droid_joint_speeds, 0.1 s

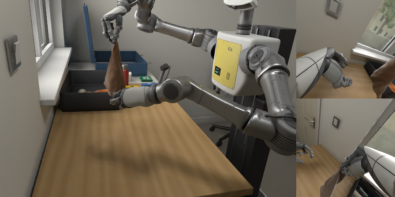R joints 94 44 -55 100 76 -81 63, 679 5 403, -4 18 -98, 95 31 2, 0, tips 18 47 134, 28 55 136, 7 51 134, -11 47 60. L joints 30 65 -22 118 70 -40 75, 663 239 221, 10 -84 -53, -99 -12 -1, 44, tips 14 -21 135, 26 -81 136, 7 -81 136, -11 -44 71. Torso joints 643. Base. Camera 791 1065 551, -24 -90 -36, -97 23 5

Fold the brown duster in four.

[-0.05, 0.00, 0.10, -0.10, 0.24, 0.13, -0.65, 1.00, 0.000, 0.000, 0.000, 0.000, 0.000, 0.000, 0.000, 0.000, 0.000, 0.000, 0.000, 0.000, 0.00, 0.00, 0.00, 0.00, 0.00, 0.00, 0.00, 0.58, 0.000, 0.000, 0.000, 0.000, 0.000, 0.000, 0.000, 0.000, 0.000, 0.000, 0.000, 0.000, 0.000, 0.000, 0.000, 0.00]
